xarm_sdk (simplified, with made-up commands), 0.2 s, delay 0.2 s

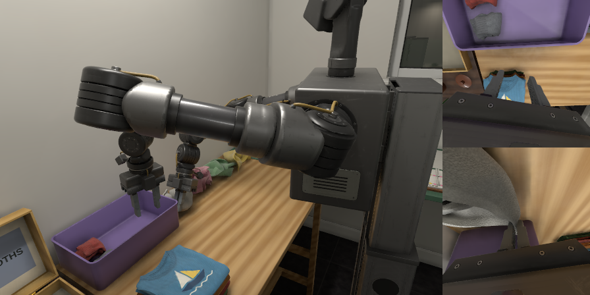R 578 -6 44, 5 46 -89, -99 11 0, 6. L 523 224 202, 0 0 -100, -44 -90 0, 51. Base. Camera 37 791 662, 37 -85 -37, -92 -38 -4
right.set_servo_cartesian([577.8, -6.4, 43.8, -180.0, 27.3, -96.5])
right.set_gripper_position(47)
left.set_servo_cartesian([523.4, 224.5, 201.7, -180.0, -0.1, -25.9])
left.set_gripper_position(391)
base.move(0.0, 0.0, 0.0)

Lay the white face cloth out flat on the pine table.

right.set_servo_cartesian([560.9, -16.9, 78.6, -180.1, 25.2, -96.6])
right.set_gripper_position(38)
left.set_servo_cartesian([523.3, 224.5, 201.9, -180.0, -0.1, -25.9])
